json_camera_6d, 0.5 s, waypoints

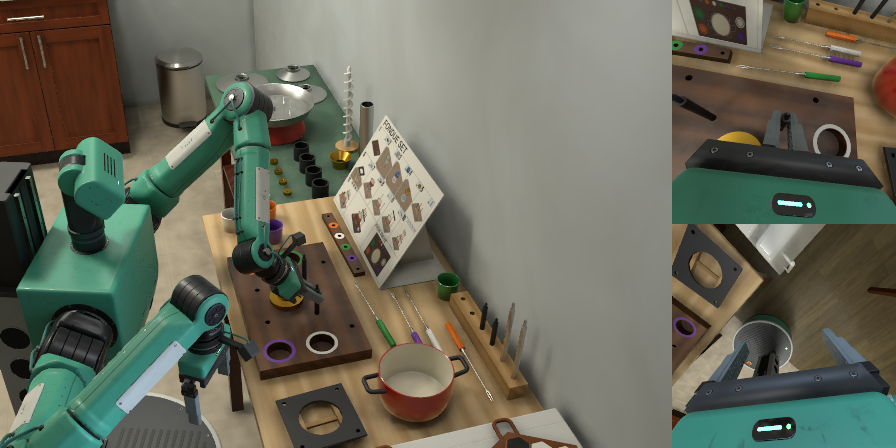R -221 295 1391, -2 82 58, -29 55 -78, 110. L -45 169 1866, 66 47 58, 28 56 -78, 11. Base. Camera 1309, 2 -81 -58
{"right": {"position": [-0.221, 0.295, 1.391], "rotation": [0.956, 0.184, -0.231, -0.294, 0.550, -0.782], "gripper": 0.110}, "left": {"position": [-0.045, 0.169, 1.866], "rotation": [0.694, -0.680, -0.239, 0.283, 0.562, -0.777], "gripper": 0.011}, "base": [0.000, 0.000, 0.000]}

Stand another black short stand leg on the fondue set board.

{"right": {"position": [-0.221, 0.295, 1.392], "rotation": [0.956, 0.184, -0.230, -0.294, 0.549, -0.782], "gripper": 0.110}, "left": {"position": [-0.045, 0.170, 1.867], "rotation": [0.695, -0.678, -0.238, 0.282, 0.562, -0.777], "gripper": 0.026}, "base": [0.000, 0.000, 0.000]}
